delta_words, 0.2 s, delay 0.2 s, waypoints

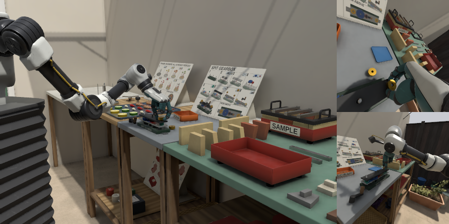R -36 315 1419, 0 100 0, 95 0 -30, 21, tips 16 29 124, 24 64 125, 6 65 125, -10 42 56, -22 42 51. Base. Camera 386, 0 20 98, 100 1 0

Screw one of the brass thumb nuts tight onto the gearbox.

R near 1 ccw 11 open 8t500495500i500505500m501505500r500499501l500500500 B500500500
